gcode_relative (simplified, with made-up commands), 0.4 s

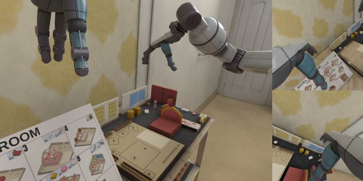R 674 -57 1126, 0 -1 -100, 100 4 0, 119, tips 21 -33 140, 30 147 142, 6 146 144. L 464 452 1229, 0 0 -100, -100 0 0, 119, tips 22 14 152, 30 -130 154, 6 -130 154. Base. Camera 130 564 1287, 70 -63 -34, -65 -76 5

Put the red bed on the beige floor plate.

T1 G91 G1 X-21.1 Y-0.7 Z-61.2 A0.1 B0.2 C2.9 S119.0
T1 M100 (thumb) 0.1 4.7 3.1
T1 M100 (index) -0.1 -9.5 6.5
T1 M100 (middle) 0.0 -6.9 4.7
